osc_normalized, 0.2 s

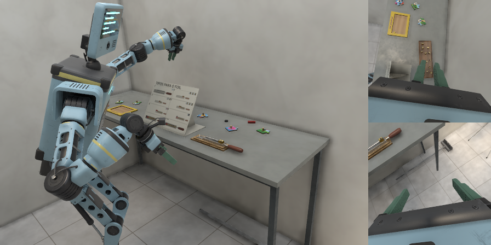R 399 -390 172, 58 16 -79, 27 -96 0, 110. L 509 651 397, -28 46 -84, 86 52 0, 21. Base. Camera 377 -1410 701, 9 93 -36, 99 -12 -6

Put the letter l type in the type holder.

[0.000, 0.000, 0.000, 0.000, 0.000, 0.000, -1.00, 0.000, 0.000, 0.000, 0.000, 0.000, 0.000, 0.62, -0.016, 0.190, -0.021]
